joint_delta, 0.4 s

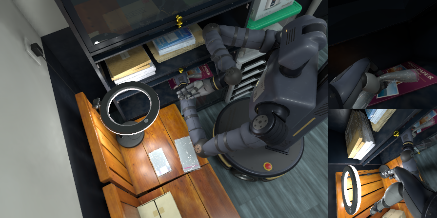R joints 92 -1 -79 121 38 -104 -145, 430 162 740, 63 77 -12, 48 -50 -72, 96, tips 15 -12 123, 21 106 124, 4 106 125, -13 107 122, -28 104 102. L joints 39 15 -61 88 61 -27 0, 519 -149 444, 3 -61 -79, -59 63 -50, 0, tips 15 -33 124, 16 -53 126, 6 -43 73, -10 -41 64, -21 -39 58. Torso joints 265. Camera 263 646 1552, 24 -42 -87, -93 -35 -9

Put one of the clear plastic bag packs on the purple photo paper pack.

R500501500501500500500500t500500500i500500500r500500500 L493470514481448488541499t500495499i500501499m500500500r500500499l500500500
